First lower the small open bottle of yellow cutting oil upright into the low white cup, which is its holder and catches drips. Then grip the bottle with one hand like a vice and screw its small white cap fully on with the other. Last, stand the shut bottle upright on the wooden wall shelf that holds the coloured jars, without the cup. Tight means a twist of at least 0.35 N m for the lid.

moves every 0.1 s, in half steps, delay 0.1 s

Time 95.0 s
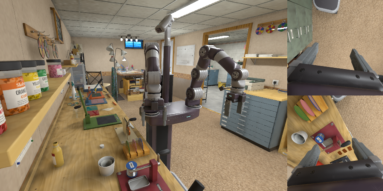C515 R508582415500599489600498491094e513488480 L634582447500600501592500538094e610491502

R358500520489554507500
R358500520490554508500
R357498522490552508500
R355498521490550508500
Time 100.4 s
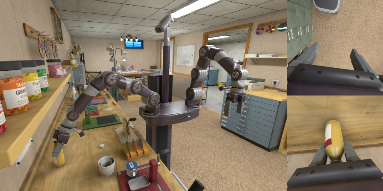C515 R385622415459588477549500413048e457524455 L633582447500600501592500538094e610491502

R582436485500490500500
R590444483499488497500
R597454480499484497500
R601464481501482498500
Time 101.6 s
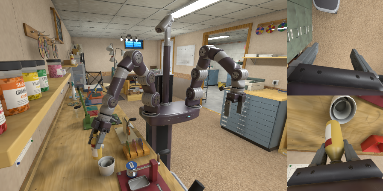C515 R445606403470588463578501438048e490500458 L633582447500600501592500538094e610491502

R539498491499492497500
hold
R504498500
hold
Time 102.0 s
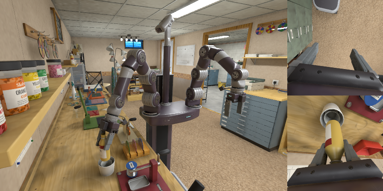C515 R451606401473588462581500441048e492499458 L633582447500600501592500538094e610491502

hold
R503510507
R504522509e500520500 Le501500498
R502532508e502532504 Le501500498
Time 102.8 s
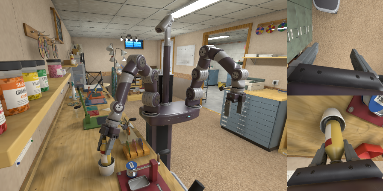C515 R452615402473588462581500441048e492508458 L633582447500600501592500538094e610491502

R502516504e500518500 Le499502502
R502508504e500510500
R501500503e500502500
Re498500499
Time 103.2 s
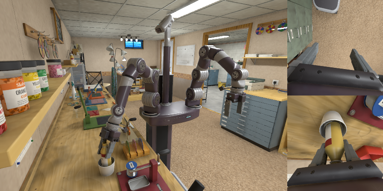C515 R452618403473588462581500442048e492511458 L633582447500600501592500538094e610491502

hold
hold
R501498503500500500527 L480504483496496507500
R502494504 L456508461492494514500
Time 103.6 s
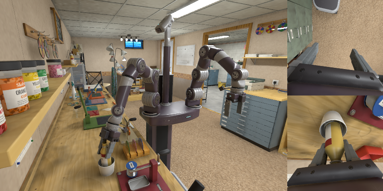C515 R452619403473588462581500442048e492511458 L633582446499600501592500539094e610492502

R506476509 L428514439487490520500
R511458516 L407516426486484527500
R513452520 L415512436487486525500
R513454520 L436506455490490520500
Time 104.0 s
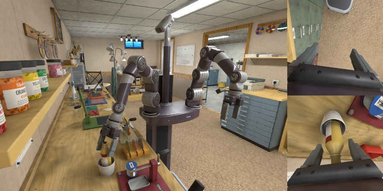C515 R453613405473588462581500441075e494504460 L617585433485599492587517546094e609494494

R513456520 L447504465492490516500
R513456520 L448504466494490517500
R512460519501502498500 L450504467494490517500
R508472521503504495500 L456504473494492513500
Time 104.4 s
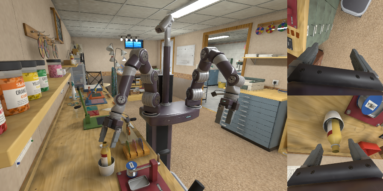C515 R456603408473588462581500441075e496495464 L605587424474596486581529551094e608496490

R499482528508506495500 L462502479495494511500
R494484532509506496500 L464500482498494511500
R494482532509508496500 L466500483498494511500
R497482531509508496500 L466502483498494511500
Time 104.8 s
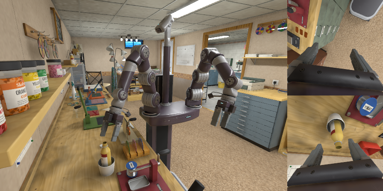C515 R456599413475591466579499439075e498492468 L597587419468593483576536555094e607497487

R497480531508506495500 L466502483497492512500
R495480530509506494500 L466500483497492512500
R481490554517516484500 L435502472498488518500
R460502588530528471500 L394506455501480529500
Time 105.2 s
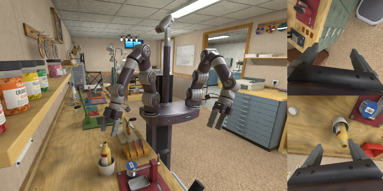C515 R455595420477594474575500434075e499491471 L589588415461590479569543558094e605499483

R446520606535524466500 L365508449503476537500
R444536606532510468500 L355506453505474541500
R450560592523480479500 L352506465511472542500
R460582576512448491500 L353508475516472543500
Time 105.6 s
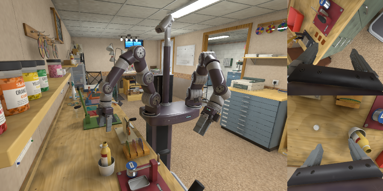C515 R444601440498600497567499426075e485496470 L560590404444579474544555571094e596505474

R464592565506430499500 L354508485519474542500
R468592560502426501500 L354508492522474544500
R472580549501434503500 L352508503525476544500
R479562538501450503500 L353510513529476544500
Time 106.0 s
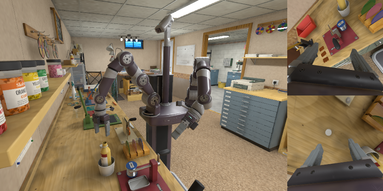C515 R436620453501600500594499466075e469505469 L529593401428563473513551585094e584514468

R488536523501470503500 L357512522532476543500
L357514529535478543500
R501500503 L364516538537478542500
L373516541539478540500
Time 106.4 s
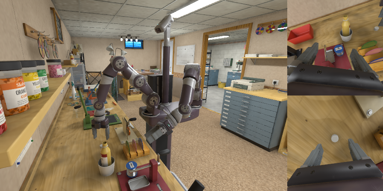C515 R434627457500600500599500484075e465508470 L498596405416547473485528595094e569524466

L396516539533482534500
L422514534525486527500
L457506523516492517500
L486500510
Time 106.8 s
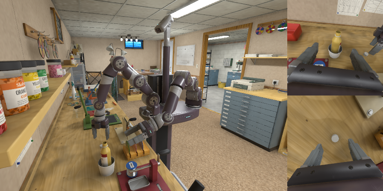C515 R433627457500600500599500484075e465508469 L477600412410534471470502595094e559531468

R503498502500498500500 L501498503
hold
R502498501500500500500
hold
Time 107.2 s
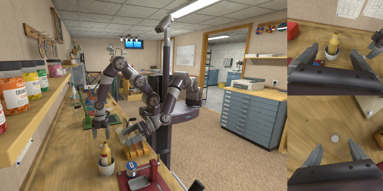C515 R433627457500600500599500485075e465508470 L477600413410533471470500595094e559532468

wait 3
L503496502
hold
hold
R500516500500500500477 L482506496501500503484
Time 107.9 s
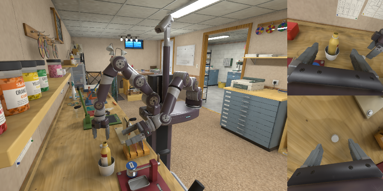C515 R433627457500600500599500485075e465508470 L477600413410533471470500595094e559531468

R500536500 L460516489500500504500
R498550499 L441526482499500506500
R498552499 L432528481497500505500
R500542500 L432534481497500505500
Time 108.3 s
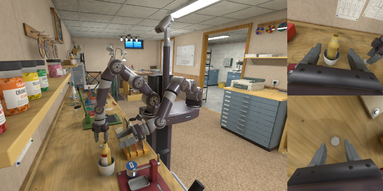C515 R433636457500600500599500485052e459514467 L465605409409530471470500595078e553543466

R502530501 L434538481499500506500
R502522501 L447542483499498506500
R502518501 L458540488
R502510501 L469534493
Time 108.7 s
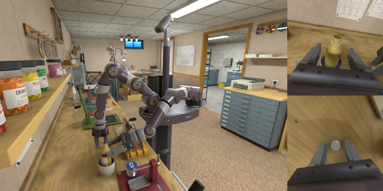C515 R433642457500600500599500485052e456519466 L453614405408527471470500595078e547562465

L482524496
L494512499
L500502500499500502500
hold
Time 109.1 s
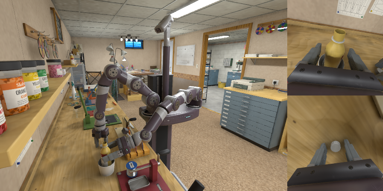C515 R433643457500600500599500485052e456519466 L450617404408526471470500595078e546570466

L502498504
hold
hold
R502498501500500500460 L503498502500500500460
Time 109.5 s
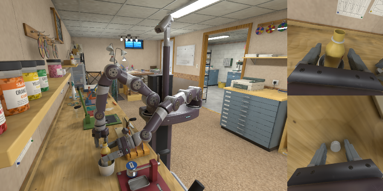C515 R433643457500600500599500485052e456519466 L450617404408526471470500595078e546570466

R502498501500500500460 L503498502500500500460
R502498501500500500463 L503498502500500500460
L502498504500500500490
L502498504500500500490
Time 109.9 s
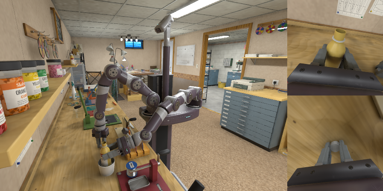C515 R433643457500600500599500485027e456519466 L450617404408526471470500595046e546570466

L503498502500500500490
L503498502
hold
hold
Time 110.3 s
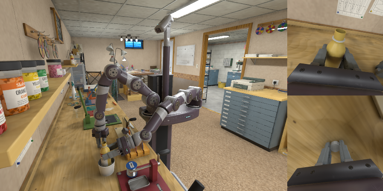C515 R433643457500600500599500485027e456519466 L450617404408526471470500595046e546570466

hold
hold
R505476492500486500500
R509450482500468500500
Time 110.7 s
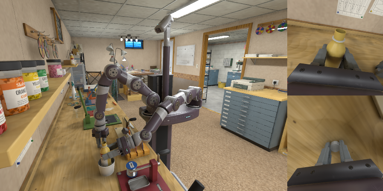C515 R433641456500600500599500488027e457518466 L450617404408526471470500595046e546570466

R514424473500450500500
R517406468500438500500
R518394464500430500500
R518392459501426498500
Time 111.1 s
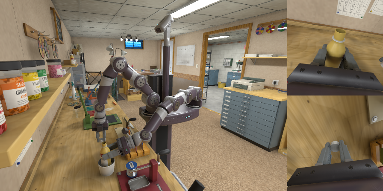C515 R436623449499600500595501531027e470505466 L450617404408526471470500595046e546570466

R521396454501422498500
R523402448501416498500
R524414442501412498500
R527428437501410498500
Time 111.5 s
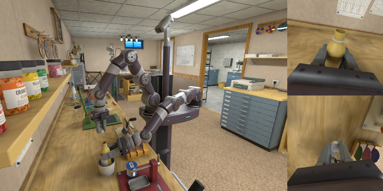C515 R440602438499600500561500580027e483497467 L450617404408526471470500595046e546570466

R529448434501410498500
R529464431498410499500
R529480426498410499500
R531492423498412499500
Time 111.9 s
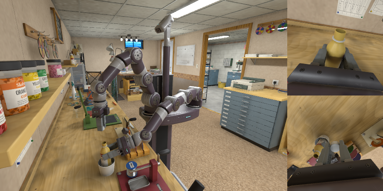C515 R446594424500600500499500600027e488496463 L450617404408526471470500595046e546570466

R534498422500412500500
R533502424500418500500
R526516439498438499500
R519526455498462499500
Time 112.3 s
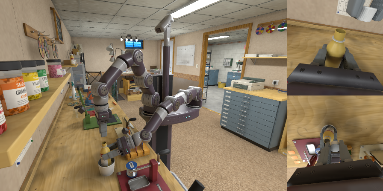C515 R452595408500600501445499584027e489500455 L450617404408526471470500595046e546570466

R510520476498482499500
hold
hold
hold
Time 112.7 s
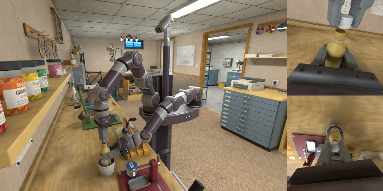C515 R454598405500600500439500579027e488501452 L450617404408526471470500595046e546570466

hold
hold
R501502503
R499506502
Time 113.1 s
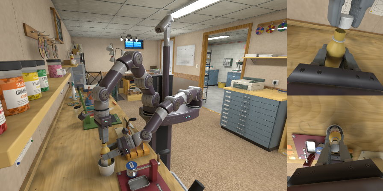C515 R454598405500600500439500579027e488501452 L450617404408526471470500595046e546570466

R499510502
R502510501
R502510501
R501508503
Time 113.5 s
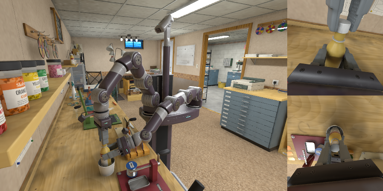C515 R453601405500600500439500579027e487502451 L450617404408526471470500595046e546570466

R501508503
R502510504
R503510502
R502508501
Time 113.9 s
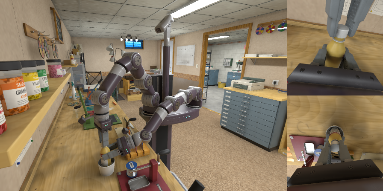C515 R453603405500600500439500579027e486503450 L450617404408526471470500595046e546570466

R501498503
hold
hold
hold
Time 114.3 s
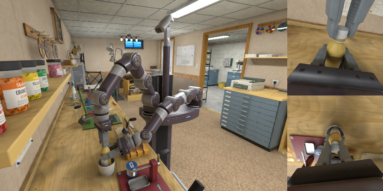C515 R453603405501600500439500579027e486503450 L450617404408526471470500595046e546570466

hold
hold
R501498503499502502500
R501498503499530502500
